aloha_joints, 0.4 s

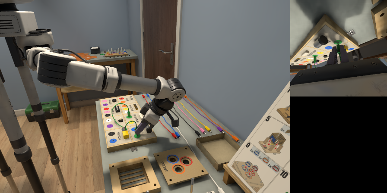R joints 76 96 -109 83 -62 102 33, 590 -284 858, -51 29 -81, -50 -87 1, 12. Torso joints 643. Base. Camera 455 -869 1285, 25 87 -43, 96 -28 -3
[1.325, 1.672, -1.911, 1.446, -1.081, 1.781, 0.582, 0.11, 0.643, 0.000, 0.000, 0.000]

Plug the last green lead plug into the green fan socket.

[1.319, 1.655, -1.924, 1.437, -1.096, 1.767, 0.578, 0.00, 0.643, 0.000, 0.000, 0.000]
